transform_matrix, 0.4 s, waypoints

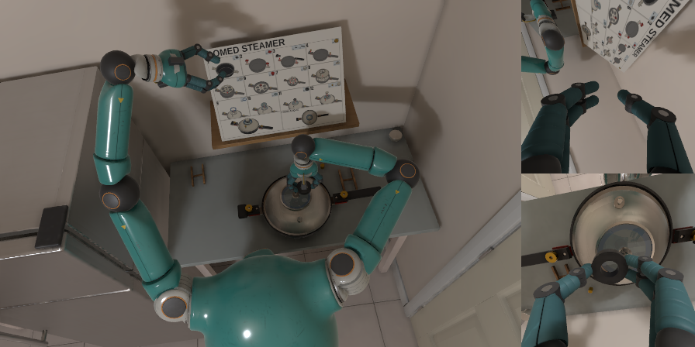R 403 -179 1039, -2 1 -100, 11 99 0, 42, tips 0 -29 145, 12 30 146, -12 30 147. L 484 16 1555, 33 -81 -48, 89 10 44, 26, tips 0 22 146, 12 -21 147, -12 -21 147. Base. Camera -227 -95 2178, 53 5 -85, -11 -99 -12
right matrix: -0.994 0.109 -0.024 0.403 0.109 0.994 0.007 -0.179 0.025 0.004 -1.000 1.039; gripper: 0.042; thumb: 0.000 -0.029 0.145; index: 0.012 0.030 0.146; middle: -0.012 0.030 0.147
left matrix: 0.312 0.891 0.330 0.484 0.578 0.097 -0.810 0.016 -0.754 0.443 -0.485 1.555; gripper: 0.026; thumb: 0.000 0.022 0.146; index: 0.012 -0.021 0.147; middle: -0.012 -0.021 0.147
base: 0.000 0.000 0.000

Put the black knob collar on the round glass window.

right matrix: -1.000 0.002 -0.030 0.400 0.002 1.000 0.013 -0.145 0.030 0.013 -0.999 1.029; gripper: 0.027; thumb: 0.000 -0.014 0.141; index: 0.012 0.017 0.143; middle: -0.012 0.017 0.144
left matrix: 0.313 0.890 0.331 0.483 0.578 0.098 -0.810 0.016 -0.754 0.445 -0.484 1.555
